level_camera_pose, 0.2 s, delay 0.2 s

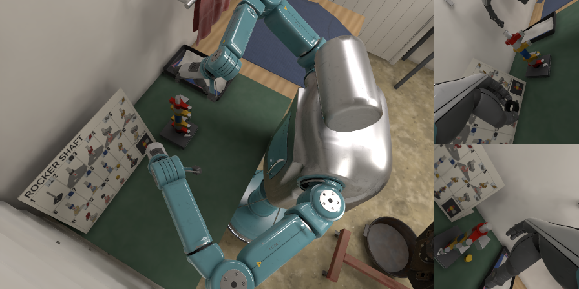R 0 735 575, 9 97 22, -92 0 40, 96, tips 15 -9 124, 21 102 125, 4 102 126. L -101 809 307, -12 99 -5, 40 0 -91, 24, tips 16 -26 124, 22 -66 125, 4 -65 126. Base. Camera 1012, 10 90 43, 99 -11 0
R500684394509597522408500540096t500500500i500500500m500500500 L475702327488599495540500409024t500500500i500500500m500500500 B500500500

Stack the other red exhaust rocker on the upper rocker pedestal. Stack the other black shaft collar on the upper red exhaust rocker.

R507691406507598519405500531095t500500501 L475700328488599495540500408009t500483495i499511497m500506498
